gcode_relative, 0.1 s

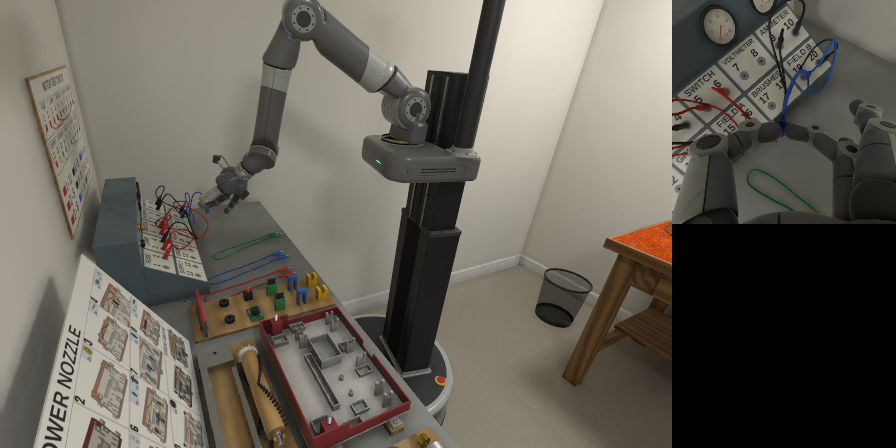R 670 -139 129, 67 -22 -71, -52 -83 -22, 4, tips 0 -16 158, 30 94 176, 0 11 161, -30 94 177. Base. Camera 570 1034 609, -26 -87 -43, -96 26 6

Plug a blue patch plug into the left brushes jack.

G91 G1 X3.6 Y1.5 Z-3.8 A-1.4 B-3.7 C-0.3 S0.0
